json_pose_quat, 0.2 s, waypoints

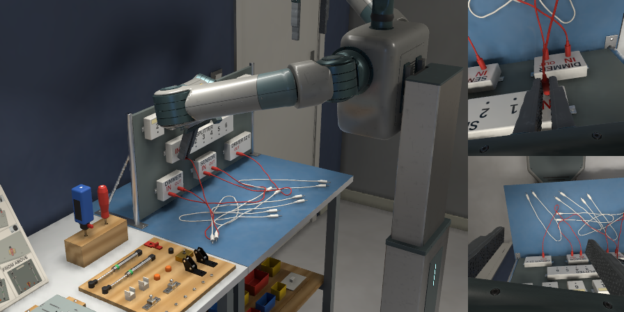R 340 -105 1467, 1 0 -100, 18 98 0, 128. L 610 230 1093, 33 2 -94, -3 100 1, 11. Base. Camera -655 1761 1909, 53 -76 -38, -82 -57 -1
{"right": {"position": [0.340, -0.105, 1.467], "rotation": [0.007, 0.090, 0.996, 0.001], "gripper": 0.128}, "left": {"position": [0.610, 0.230, 1.093], "rotation": [0.170, -0.012, 0.985, 0.006], "gripper": 0.011}, "base": [0.000, 0.000, 0.000]}

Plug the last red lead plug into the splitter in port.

{"right": {"position": [0.341, -0.105, 1.467]}, "left": {"position": [0.627, 0.229, 1.095], "rotation": [0.176, -0.012, 0.984, 0.006], "gripper": 0.000}}
